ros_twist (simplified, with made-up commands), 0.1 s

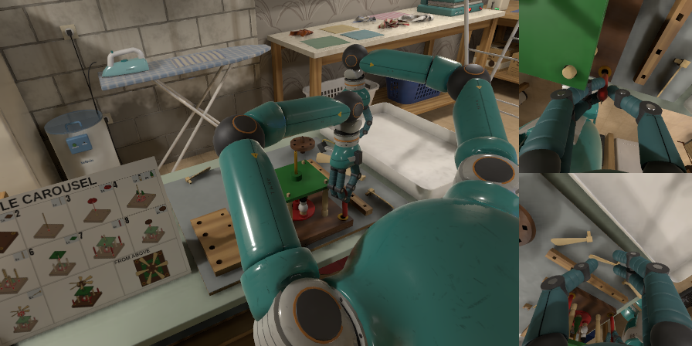R 551 -394 143, -6 -3 -100, -81 -58 6, 21, tips 0 -19 145, 12 18 147, -12 19 146. L 370 -161 113, -8 3 -100, 8 -100 -3, 2, tips 0 10 145, 12 -9 146, -12 -10 147. Base. Camera -108 403 671, 70 -45 -55, -58 -81 -8

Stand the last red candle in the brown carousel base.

right_twist: {linear: {x: 0.000, y: 0.000, z: 0.000}, angular: {x: 0.00, y: 0.00, z: 0.00}}
right_gripper: {position: 0.021}
right_thumb: {thumb_x: 0.000, thumb_y: 0.000, thumb_z: 0.000}
right_index: {index_x: 0.000, index_y: 0.000, index_z: 0.000}
right_middle: {middle_x: 0.000, middle_y: 0.000, middle_z: 0.000}
left_twist: {linear: {x: -0.002, y: 0.000, z: -0.025}, angular: {x: 0.01, y: 0.16, z: 0.00}}
left_gripper: {position: 0.000}
left_thumb: {thumb_x: 0.000, thumb_y: 0.000, thumb_z: 0.000}
left_index: {index_x: 0.000, index_y: 0.000, index_z: 0.000}
left_middle: {middle_x: 0.000, middle_y: 0.000, middle_z: 0.000}
cmd_vel: {linear: {x: 0.000, y: 0.000}, angular: {z: 0.00}}
